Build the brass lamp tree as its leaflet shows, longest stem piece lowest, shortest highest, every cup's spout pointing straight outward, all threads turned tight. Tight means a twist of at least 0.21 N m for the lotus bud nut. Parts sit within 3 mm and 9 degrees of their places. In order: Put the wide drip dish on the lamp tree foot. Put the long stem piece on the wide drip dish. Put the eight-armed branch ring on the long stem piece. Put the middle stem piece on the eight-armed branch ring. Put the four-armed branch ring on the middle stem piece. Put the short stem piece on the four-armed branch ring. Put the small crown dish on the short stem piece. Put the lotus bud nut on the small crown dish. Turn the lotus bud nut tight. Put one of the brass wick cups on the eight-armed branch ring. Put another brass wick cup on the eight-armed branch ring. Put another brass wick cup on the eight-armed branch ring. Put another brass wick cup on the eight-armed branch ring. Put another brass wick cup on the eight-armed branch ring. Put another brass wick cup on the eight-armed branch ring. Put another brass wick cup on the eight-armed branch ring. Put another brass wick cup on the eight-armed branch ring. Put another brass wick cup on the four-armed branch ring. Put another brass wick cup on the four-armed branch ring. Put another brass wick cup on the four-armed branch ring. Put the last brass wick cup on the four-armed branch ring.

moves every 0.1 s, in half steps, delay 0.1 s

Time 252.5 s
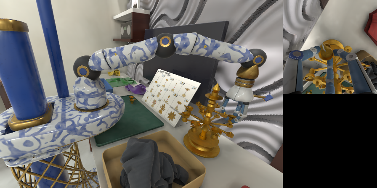C522 R600571368498600499418498443029t500464647i513509648m487509648e522501384

R500510500t500504500i498498498m502498498
R500506500t500506500i497496497m503496497
Rt500509500i496494496m505494496
Rt500512499i494492495m507492496
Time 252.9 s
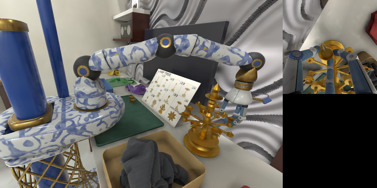C522 R600573368499600498419498442031t500462648i514509647m486509647e522501384

Rt500516497i492490494m509491495
Rt500519494i490489494m511490494
hold
hold
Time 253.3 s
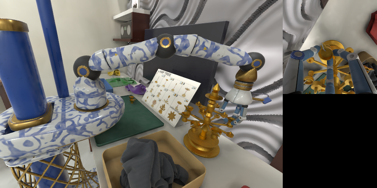C522 R600573368499600499419498442030t500463648i514508647m487509647e522501384

R498500499t500504498i497498499m502497499
R496500498t500506497i495496499m502495499
Rt500509495i493494498m503494498
Rt500513495i491492497m505492497
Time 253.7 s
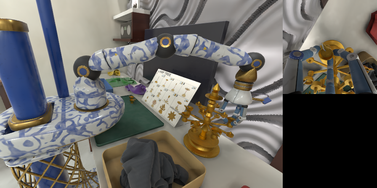C522 R600574368499600499418498442031t500462647i514509648m486509648e522501384

Rt500516495i489491495m507491495
R500498500t500519495i489489493m509490494
hold
Rt500501501i502501500m499501500
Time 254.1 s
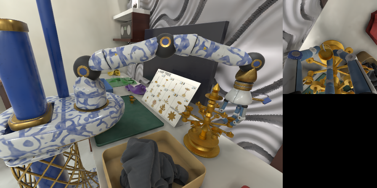C522 R600574368499600498418498442030t500463646i512509648m486508648e522501384

Rt500489499i509505500m494503500
Rt500485498i511506500m492505500
Rt500485497i511506500
Rt500499500i503500499m498501499
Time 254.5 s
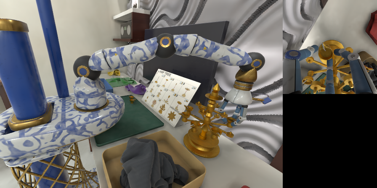C522 R600573368499600499419498442052t500449645i522515648m479512648e522501384

Rt500507502i498497499m501499499
Rm502499499
Rt500505501
hold
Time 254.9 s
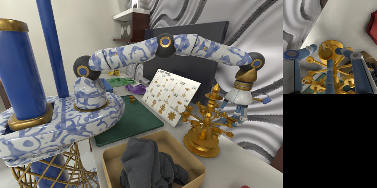C522 R600573368499600499419498442045t500455646i520512647m480511647e522501384

hold
R500498500
R500484500
R503470497
R513460488502500496500
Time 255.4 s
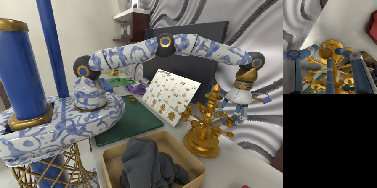C522 R601570367499600498419498442044t500457646i520512647m480511647e522501383

R520458473506496491500
R513462451509490489500
R499470435512484487500
R470480425512476487500
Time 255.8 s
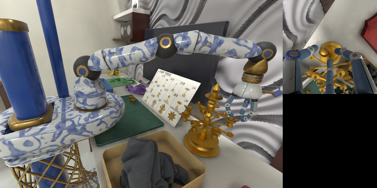C522 R603563360505600503422506438043t500457646i520512647m480511647e521499375

R438488425508470490500
R411494433507468494500
R393500444506466496500
R383508465505460498500
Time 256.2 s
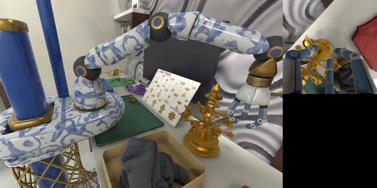C522 R586561343511599513442517421043t500457646i520512647m480511647e509478369

R378514487504456500500e432426481
R380516509504454502500
R382516525504454502500
R384514541506454502500
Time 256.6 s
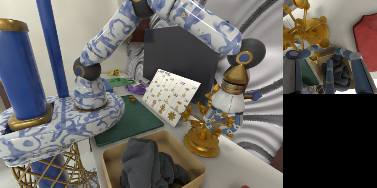C522 R563564343508598518468520407043t500457646i520512647m480511647e494463367

R389512554507456503500
R394514563507458503500
R400514571509456504500
R409514580509456504500
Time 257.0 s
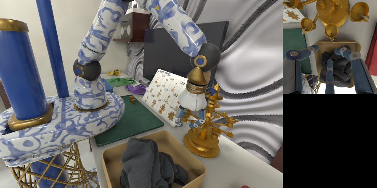C522 R538567355501597524500524403043t500457646i520512647m480511647e481454370

R416514584509458504500
R421510593509458504500
R429506600509458506500
R437504606505460504500
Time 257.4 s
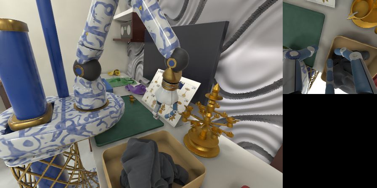C522 R519570374491596528531530410043t500457646i520512647m480511647e473449376

R446502612503462503500
R457500616501464503500
R465498622498464499500
R475496626493468495500
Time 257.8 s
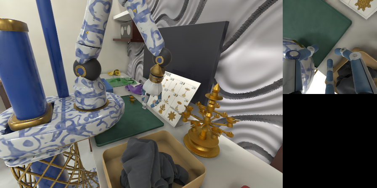C522 R507570399483595525555530422043t500457646i520512647m480511647e467446384

R478498629490474492500
R476502628485484485500
R470508626480492479500
R455522622476500475500
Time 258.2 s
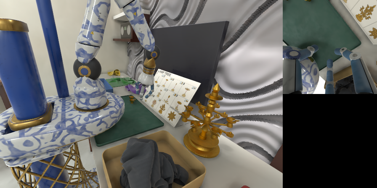C522 R501571425488599510570516430043t500457646i520512647m480511647e464446395

R444536615476506475500
R444548611480506479500e513528596
R451558605487504484500e518540604
R465566602496504494500
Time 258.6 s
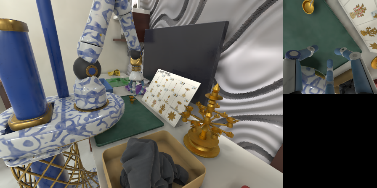C522 R490580449505600493569491428043t500457646i520512647m480511647e466452415

R478568601504502502500
R489564595510502506500
R498556585514502508500
R502540564512500507500
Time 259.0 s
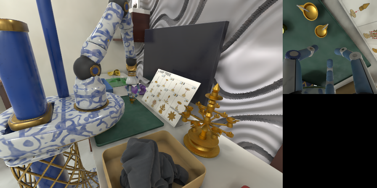C522 R485594470503600495568494427043t500457646i520512647m480511647e473464433

R504526543509500506500
R504512521
R502504505
hold
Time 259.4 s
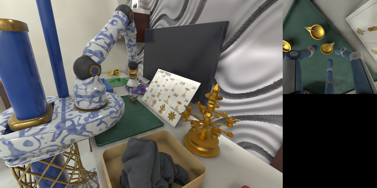C522 R485599478500600499568499426043t500457646i520512647m480511647e476468435

hold
hold
hold
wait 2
R501506498
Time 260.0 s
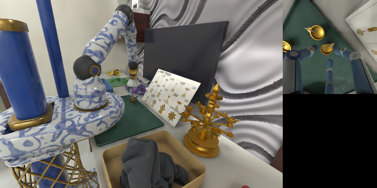C522 R485599478500600500568500426043t500457646i520512647m480511647e476468435

R501512498
R501520498
R501524498
R501524498
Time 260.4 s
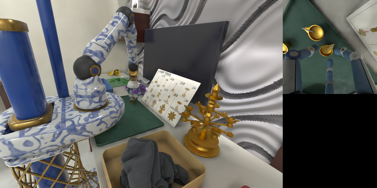C522 R486603478500600500568500426043t500457646i520512647m480511647e477470438

R498520499
R498514499
R500508500
hold
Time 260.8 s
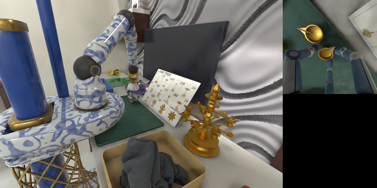C522 R486606478500600500568500426043t500457646i520512647m480511647e477473440

hold
hold
Rt500509500i492495499m508495500
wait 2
Rt500505500i495497500m505497499
